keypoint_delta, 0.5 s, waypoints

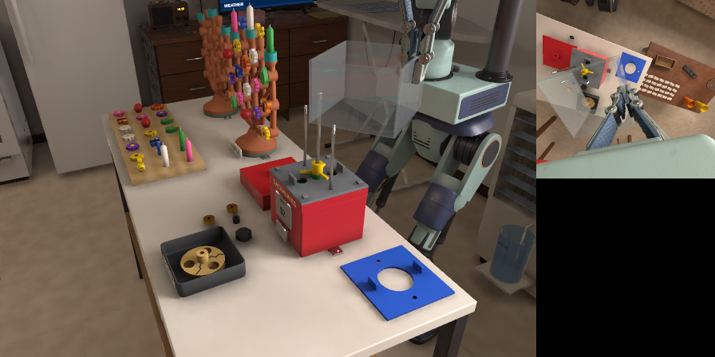R 207 197 642, 0 100 -1, 86 -1 -52, 3. Base. Camera 578, -1 51 86, 100 3 0

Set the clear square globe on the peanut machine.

R467461583500499490498500514 B500500500
